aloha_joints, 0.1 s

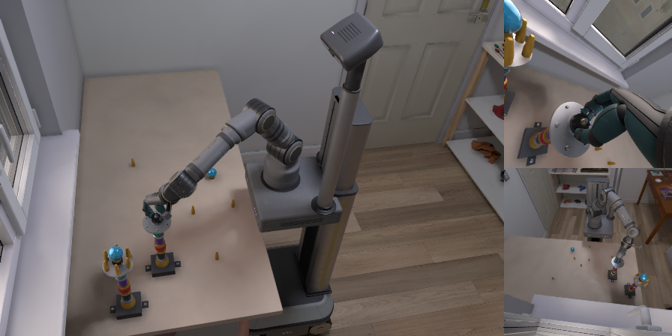R joints -34 28 1 84 -40 63 90, 521 203 278, -1 1 -100, 78 -62 -1, 23, tips 11 21 104, 20 56 105, 5 55 105. Torso joints 573. Base. Camera 467 1190 1453, -17 -69 -70, -98 19 5
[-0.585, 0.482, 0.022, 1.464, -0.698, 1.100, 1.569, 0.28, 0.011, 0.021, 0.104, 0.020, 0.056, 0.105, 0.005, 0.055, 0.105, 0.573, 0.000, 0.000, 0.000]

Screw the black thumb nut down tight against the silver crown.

[-0.653, 0.764, -0.057, 1.020, -0.567, 1.585, 1.955, 0.10, 0.014, 0.032, 0.102, 0.019, 0.051, 0.104, 0.005, 0.049, 0.103, 0.573, 0.000, 0.000, 0.000]
